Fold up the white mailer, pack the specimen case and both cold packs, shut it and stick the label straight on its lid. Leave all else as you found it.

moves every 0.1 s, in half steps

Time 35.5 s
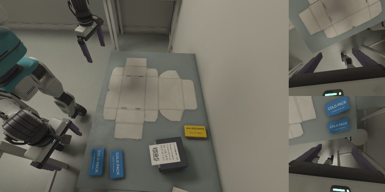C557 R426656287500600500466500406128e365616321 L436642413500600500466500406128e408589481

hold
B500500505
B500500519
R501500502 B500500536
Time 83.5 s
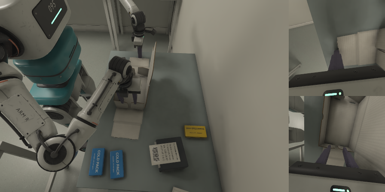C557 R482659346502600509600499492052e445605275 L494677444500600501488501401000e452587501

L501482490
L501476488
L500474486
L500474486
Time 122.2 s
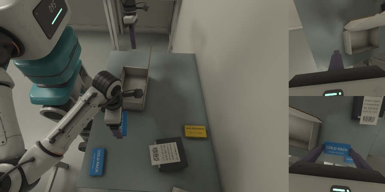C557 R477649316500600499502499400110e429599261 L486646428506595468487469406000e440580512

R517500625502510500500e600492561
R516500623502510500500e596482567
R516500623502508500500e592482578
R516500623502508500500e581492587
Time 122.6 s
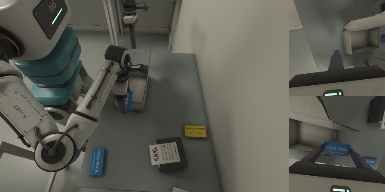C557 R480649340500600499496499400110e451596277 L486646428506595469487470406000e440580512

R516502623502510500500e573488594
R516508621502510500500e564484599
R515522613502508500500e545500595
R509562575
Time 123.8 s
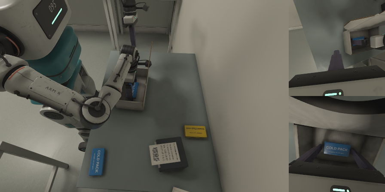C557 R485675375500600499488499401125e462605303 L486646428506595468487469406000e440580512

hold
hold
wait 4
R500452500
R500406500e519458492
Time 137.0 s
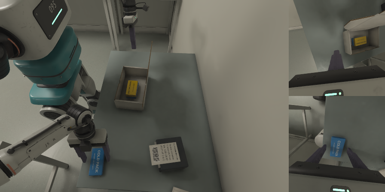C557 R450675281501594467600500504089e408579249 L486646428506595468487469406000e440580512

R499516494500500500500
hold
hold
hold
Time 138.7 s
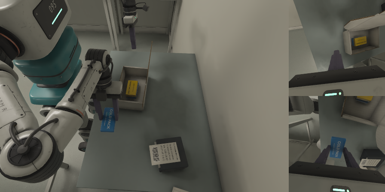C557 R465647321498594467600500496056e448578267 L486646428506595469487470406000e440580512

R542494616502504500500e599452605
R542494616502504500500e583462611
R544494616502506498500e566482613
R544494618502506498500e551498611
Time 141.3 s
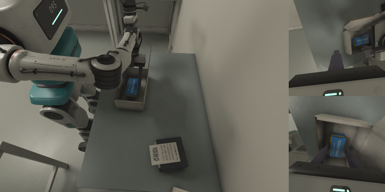C557 R485665375496594467599500488070e474581326 L486646428506595468487469406000e440580512

R501416510
R498448502
R500474500
hold
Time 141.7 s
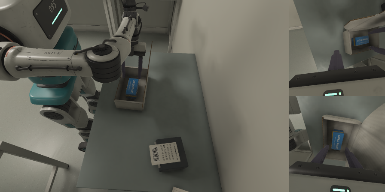C557 R485649376496594467599500488070e474574325 L486646428506595468487469406000e440580512

R500500500
hold
hold
hold
B495500500
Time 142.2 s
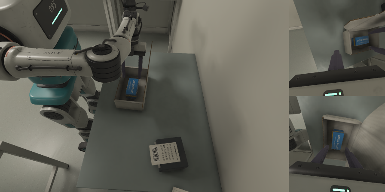C557 R485649376496594467599500488070e474574326 L486646428506595468487469406000e440580512

B483500500
B469500500
B462500501
B467500501
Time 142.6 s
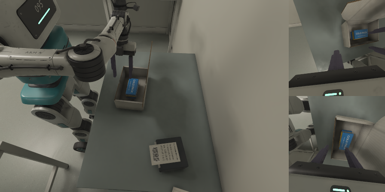C557 R473649377496594467599500488070e463574326 L475646429506595468487469406000e429580512

B482500500
hold
hold
hold
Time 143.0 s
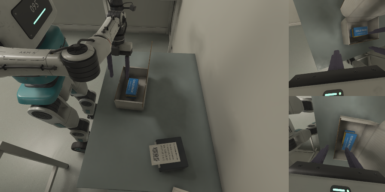C557 R469649377496594467599500488070e458574326 L471646429506595468487469406000e424580512

hold
hold
hold
R508482483500502500471 L518484496498494502536
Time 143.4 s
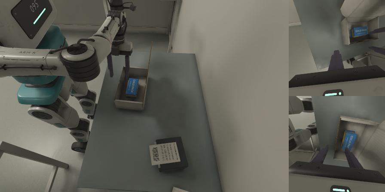C557 R469649377496594467599500488070e459574326 L471646429506595468487469406000e424580512

R516464464504508498500 L533468492497484506500
R518462462517532488500 L543462487492462517500
R514470466530558480500 L547464487485440526500
R512474468536572482500 L549464488483430530500
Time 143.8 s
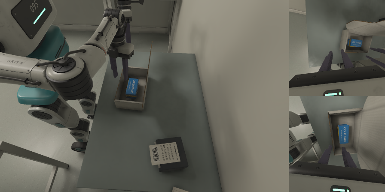C557 R473642369498598480593495464044e457571310 L479639426504593463517463409036e429579509

R513474470539574487500 L547464489484430534500
R513474470540574493500e458502394 L549464486486430536500
R513476470538574498500 L549464486486430536500e528490479
R515474470539574504500 L549464488486432538500e524486481
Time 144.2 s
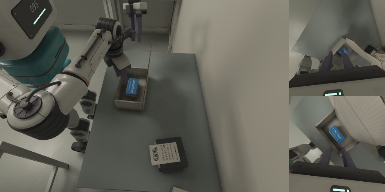C557 R476635362503599513553510416041e448572286 L491629423501589454575469442036e434578505

R513474470541572509500 L549464488487432540500
R512476468542570515500 L549466486487434542500
R513476470542570519500 L549466486488440540500
R515474470543568523500 L549464488493462525500
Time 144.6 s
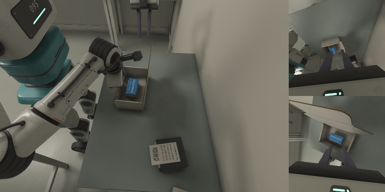C557 R479629355507590542500543410041e432576268 L502622421498584446599493485036e441575500

R515474470544564529500 L547464489
R515474470544560535500 L529478493
R513474470545558539500
R513474470545556543500
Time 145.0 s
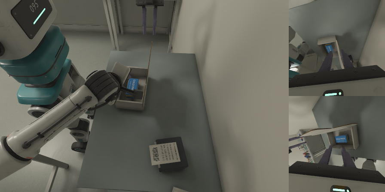C557 R481624349509576564454561435041e418579258 L507618419498584445599494488036e445574495

R513474470546552547500
R515476470546546549500
R515476470546542553500
R513474470547538557500
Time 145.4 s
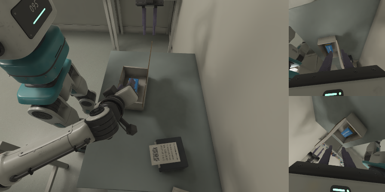C557 R485618342512550586412546486041e409581254 L507618419499584445599493488036e445574495

R515474472547534559500e485508496
R523474475545526555500e500510502
R532476482540520548500e517522510
R544486501524510529500e535532520
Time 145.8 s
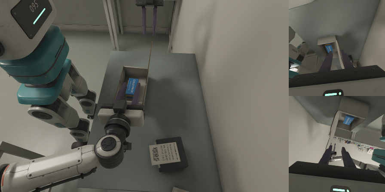C557 R491613337514527595401508512041e408584254 L507618419499584445599493488036e445574495

R552494516e543534527
R536498516e531522521
hold
hold
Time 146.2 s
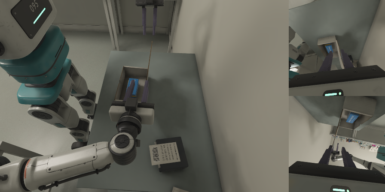C557 R497612339513526596401507512041e415589259 L507618419499584445599493488036e445574495

hold
hold
hold
hold
R523500503501500512500e528516519
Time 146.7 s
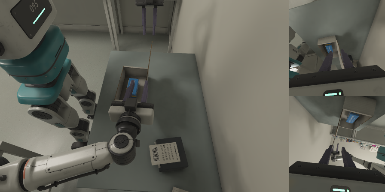C557 R497612339513526596401506512041e415589258 L507618419499584445599493488036e445574495

R544502511505500522500e551528536
R536510532504500516500e542530535
R516512551501500506460e525524525
R507514560e516516518
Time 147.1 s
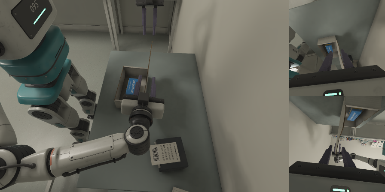C557 R504614347510525596401496512041e423595265 L507618419499584445599493488036e445574495

R506516556
R504510536
hold
hold
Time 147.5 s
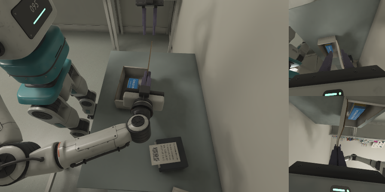C557 R504616354511525596401496512002e425597268 L507618419499584445599493488036e445574495

R500500498500500496500
R500502498498500480500
R500506498496500462500
R500508498493500442500
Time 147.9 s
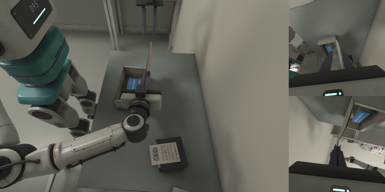C557 R504616354516525596402516512002e423598266 L507618419499584445599493488036e445574495

R502512498492500428500
R504516500491500421500
R504520500491500419500
R506524499491500419500e466540504
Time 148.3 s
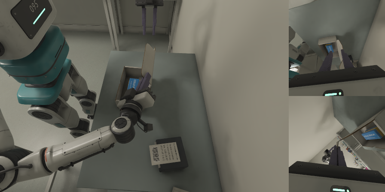C557 R505619353529519594428569509002e415604265 L507618419499584445599493488036e445574495

R508528499491500421500
R510530499491500423500
R512532499491500423500
R514534498491500423500
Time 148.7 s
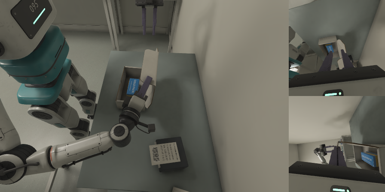C557 R506623353536507593473596504002e410616270 L507618419499584445599493488036e445574495

R516534498491502425500
R514532498493502438500e503542546
R510524499495502458500
R490504501500502502500
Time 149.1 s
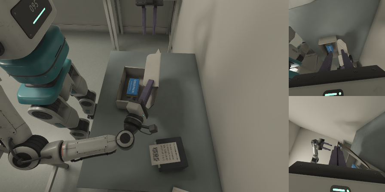C557 R509627353537495593519598498002e411625279 L507618419499584445599493488036e445574495

R470486503505502546528
R460478505507500564500
R462478504508498568500
R464480504510498567500
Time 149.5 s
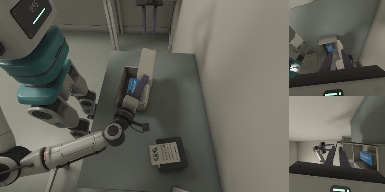C557 R501623354537507593473596503029e406617269 L507618419499584445599493488036e445574495

R466478500509498561500e497440456
R472484485504498538500
R479490462
R477492436e461486478
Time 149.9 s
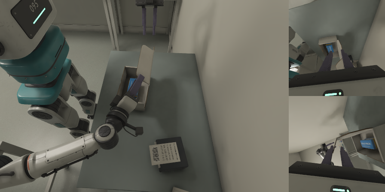C557 R496619348534513593452587506030e403607261 L507618419499584445599493488036e445574495

R473490421500498498506e454492481
R483492440488496487500e475492489
R498498466477490474500
R505502477463482458500
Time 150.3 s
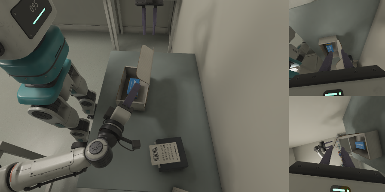C557 R493618336531520593464593492036e397605258 L507618419499584445599493488036e445574495

R507502477451474443500
R507500475447468440500
R507502477449462441500
R507502477451458443500
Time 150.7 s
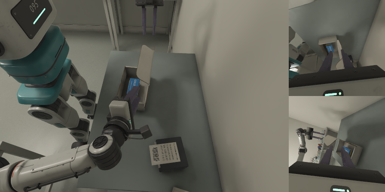C557 R494619331522543588515587453036e405602259 L507618419499584445599493488036e445574495

R509502477451454443500
R509504477453450445500
R512508481458446449500 L502500500
R515512488460440452500 L507508493501500506500
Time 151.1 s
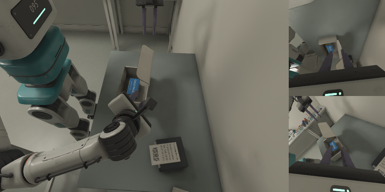C557 R497620326511564576566552446036e416599263 L508618419498584445599494488036e445574495

R518514496460438454500e562480531 L513518486501500512500
R517516504463434456500e560476533 L516522484502498514500
R515516510467434462500e556478536 L515522486502498514500
R516516514477448473500 L515522486502500514500
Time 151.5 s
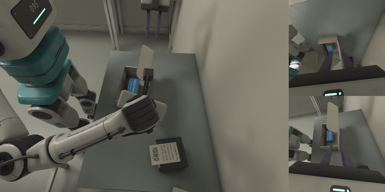C557 R500623327501579561594519473036e430594270 L510622416491584446599503488036e450574487

R516518514484466484500 L515522486501500512500
R509512509493482491500 L509512489
R502502504 L502504496500500502500
hold
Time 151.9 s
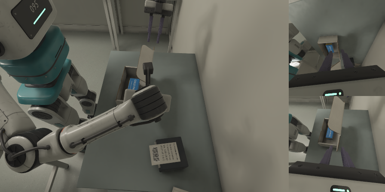C557 R502625329498583555599510489036e434593274 L512625414485583447599510488036e454575481

hold
hold
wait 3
L502500502
L502498502
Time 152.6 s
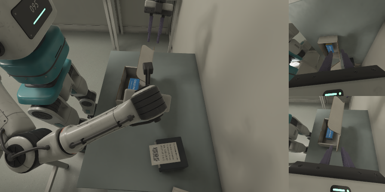C557 R502625329498583556599510488036e434593274 L512625415486583447599509488036e454575481

hold
hold
hold
R508506499498502502500 L509506493500500502500
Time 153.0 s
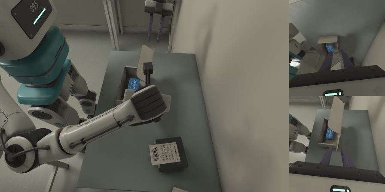C557 R502625329498583556599510488036e434593274 L513625415486583447599509488036e454575481

R512514501498502504500 L515514486502502504500
R509526511 L508528479502502504500
R503536522500500500464 L497536476500500502464
R499536526 L493538477
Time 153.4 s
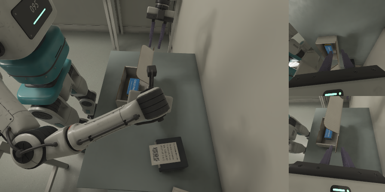C557 R504631332497583555599512487036e436595277 L514631410483583447598512488036e456577475

R499532522 L493532479
R499520512 L496520486
hold
hold
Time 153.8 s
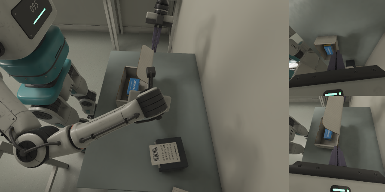C557 R504635335497583555599512487002e435597277 L513635407483583447598512487002e456579474

R500500502500504502500 L500500500500496500500
R498500502497520506500 L498500500502480504500
R496498502495538511500 L496498498507462509500
R491498507492558515500 L492498497512442513500
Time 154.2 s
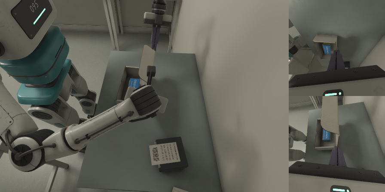C557 R503635335504585553593516467002e433598275 L512634407490585448598516509002e454579479

R489496511486574518500 L487496493518426514500
R490496517482580518500 L486494487522418514500e486458532
R492494519480582518500 L486494484524418513500e499452506
R495494523478582519500 L490494479526418513500
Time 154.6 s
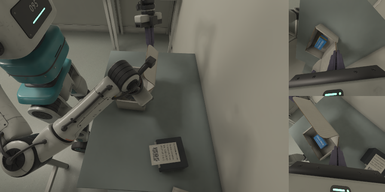C557 R501634338519591537560519422002e430597272 L510633405509591459578519560002e451572486

R499496526476582519500 L491496475528418513500
R503498528474580517500 L497496472529420511500
R507498529472578517500e573466578 L501498470531420510500
R509500527474570515500e569440573 L503500471529428509500
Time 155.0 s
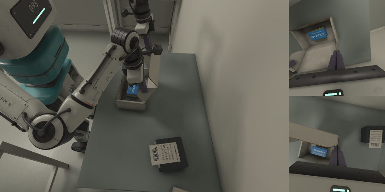C557 R502633344519598500493502400002e444593286 L509632399519598494518502598002e458563471

R508502521477556513526e554436564 L503502477525444505526
R497502506491516495500e510464503 L495502495505484493500
R479502490507468477500 L482502514486530480500
R468506482514436466500 L473506527476562471500e459510634
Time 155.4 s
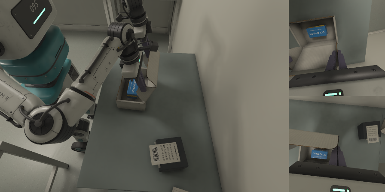C557 R500633345528596499493501400008e446585286 L507633399528596494518501598021e458561468

R467508478514422460500 L473508529478578466500
R469494479509438471500 L475494525485562474500
R474472487503472488500 L478474517493528489500
R479458492 L483458512
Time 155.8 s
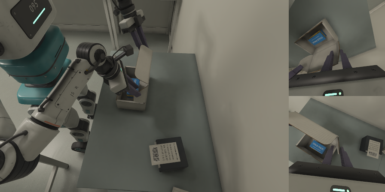C557 R493629341542589516528504404028e429587267 L502629404536589473552505586028e448563490

R481452490500500502472 L482452514500500502472
R487462461506516499500 L494462539494482501500
R501482423516542496500 L519482574484456502500
R510526430522552495500 L528526565478448503500
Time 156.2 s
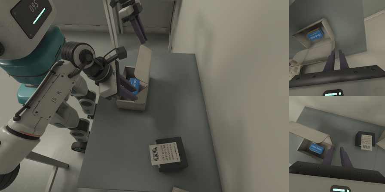C557 R492624330547587515508512401028e422584261 L503623415541587474532512594006e442562498

R515574472520546496500 L523576524480456500500e491536513
R510576501512530497500 L511576495488472499500
R504538504e498510502 L503536494496488500500
R502506502500502500500
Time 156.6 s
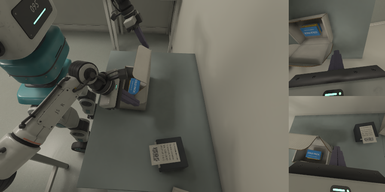C557 R494636329551585513491520402000e417589260 L505635415545585475516520597000e441568499

hold
R500500500500500500500
hold
hold
hold
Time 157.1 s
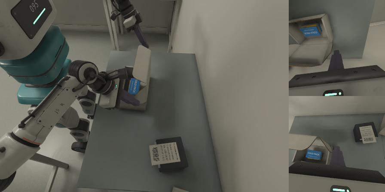C557 R494635329551585512491520402000e417588260 L505635416546586475516520597000e441567499

hold
hold
R502502498
hold
R500500500
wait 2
R487508526500504500500 L480510484500494498500
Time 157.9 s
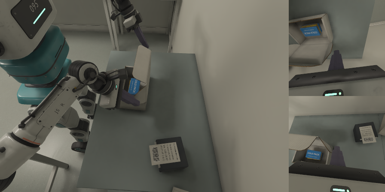C557 R494635329551585512491519402000e417588260 L505635416546585475516520597000e441567499

R474514549502506500500 L460518468500490498500
R472512556 L457514461
R478508553 L465508456
R484510550 L473510455
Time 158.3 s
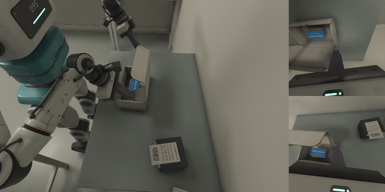C557 R489638340551585511488520403000e423593265 L496638408547585477512520597000e445569495

R485512546 L477512458
R480518533 L475516473
R472522519 L471522489e504506496
R469530510 L468530500498500500500
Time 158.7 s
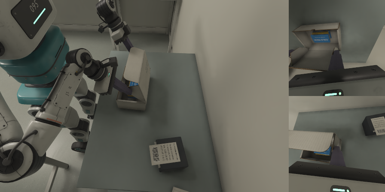C557 R484641347551585511488520403000e427597269 L491642402547585477512519597000e448571490

R471534507 L470534501
R474538503 L472538501
R478538503e490508499 L478538503
R484534502 L484534502
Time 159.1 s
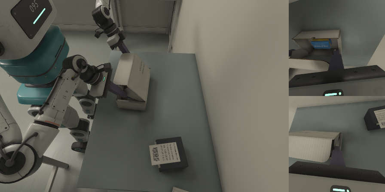C557 R478649348551585511488520403000e424600268 L485649402548585477511520597000e447576491

R488526501 L490524503
R494516501 L496504515
L501476528
R500500502 L503428524e483452526
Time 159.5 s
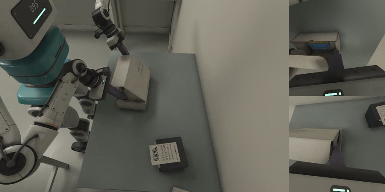C557 R477653348551585512488520403000e423601268 L484650406547585477511520597000e445577494

L499388510504506500500e492428515
L497390494520532498500e502420496
L493418479536562496540
L489450455544580495540
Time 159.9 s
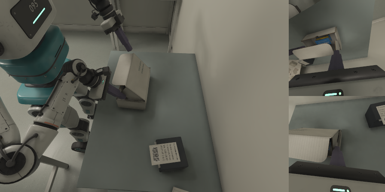C557 R476653348551585512488520403000e423601268 L483629405544587478535506593000e445561494

L486474435544588495540
L484488427544590495540
L483494425540592495540
L486508427536594496540e531480418
